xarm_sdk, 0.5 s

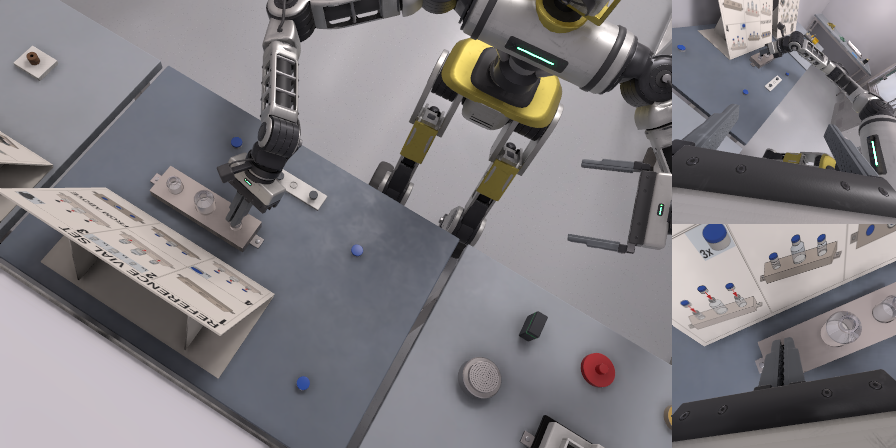R 587 -382 71, 55 -16 -82, -29 -96 0, 3. L 389 152 340, 8 -89 -45, -89 -26 36, 110. Base. Camera 920 -131 1088, -38 -6 -92, -43 89 12
right.set_servo_cartesian([587.4, -381.7, 71.2, -179.7, -34.9, -17.1])
right.set_gripper_position(26)
left.set_servo_cartesian([389.5, 151.8, 340.3, 141.0, -54.9, -40.0])
left.set_gripper_position(850)
base.move(0.0, 0.0, 0.0)

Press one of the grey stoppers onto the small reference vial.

right.set_servo_cartesian([565.9, -371.9, 92.5, -180.1, -33.3, -15.5])
right.set_gripper_position(51)
left.set_servo_cartesian([391.9, 150.5, 339.9, 140.9, -54.7, -40.0])
